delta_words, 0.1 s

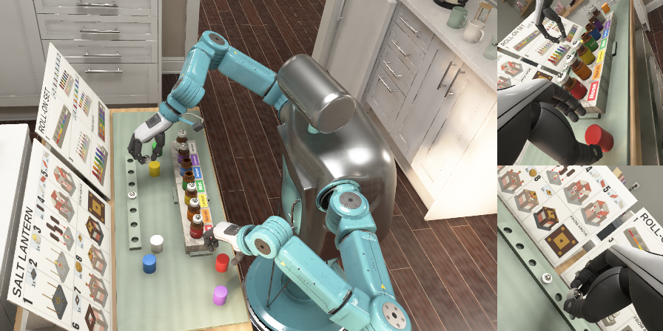R -167 870 920, -7 100 -4, -89 -8 -46, 17, tips 16 30 124, 21 61 125, 4 62 126. L 63 922 661, -6 100 5, 79 7 -60, 50, tips 16 -14 124, 22 -79 125, 4 -79 126. Base. Camera 996, 9 68 73, 99 -13 0

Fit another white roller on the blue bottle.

R right 52 up 7 away 14 ccw 3 close 15t500514496i500490497m501494498 L down 1 tipaway 0 close 1t500500500i500500500m500500500 B500500500
